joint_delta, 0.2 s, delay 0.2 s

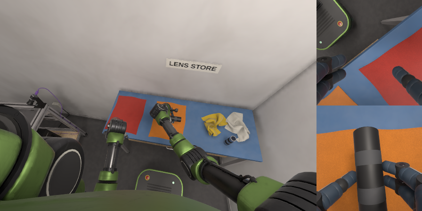R joints -38 19 62 -46 -65 -137, 540 -13 927, 0 -42 -91, -100 0 0, 33, tips 0 -25 145, 12 25 147, -12 25 146. L joints 7 -24 117 -26 -63 -137, 362 304 971, 0 0 -100, 70 71 0, 66, tips 0 42 145, 12 -41 146, -12 -41 146. Torso joints 828. Base. Camera 104 18 1818, 50 8 -86, 17 -99 0

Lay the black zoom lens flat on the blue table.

R500492514501497497485t500517495i500483495m500484495 L494495506496499506501t500501500i500499500m500499500 B522526487
